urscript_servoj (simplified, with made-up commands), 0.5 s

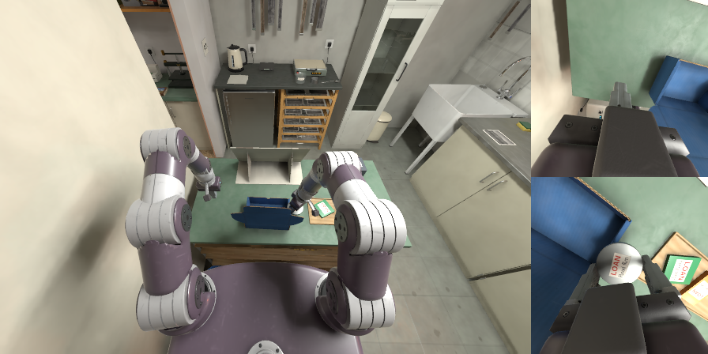R joints -2 36 52 72 25 13 -63, 467 -152 980, 12 10 -99, 66 -75 1, 78. L joints 7 46 16 92 1 22 -8, 496 243 1052, 7 0 -100, -1 -100 0, 0. Torso joints 924. Base. Head 0 52. Camera 19 0 1793, 62 0 -79, 0 -100 0
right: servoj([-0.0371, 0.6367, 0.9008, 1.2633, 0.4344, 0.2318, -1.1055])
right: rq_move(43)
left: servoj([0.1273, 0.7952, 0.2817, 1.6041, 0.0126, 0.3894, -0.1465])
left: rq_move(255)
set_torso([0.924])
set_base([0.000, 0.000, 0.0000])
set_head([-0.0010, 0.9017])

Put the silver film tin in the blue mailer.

right: servoj([-0.2236, 0.7047, 0.9230, 1.0724, 0.3832, 0.4084, -1.5743])
right: rq_move(67)
left: servoj([0.1275, 0.7951, 0.2818, 1.6043, 0.0138, 0.3889, -0.1479])
left: rq_move(254)
set_base([0.000, 0.000, -0.0001])
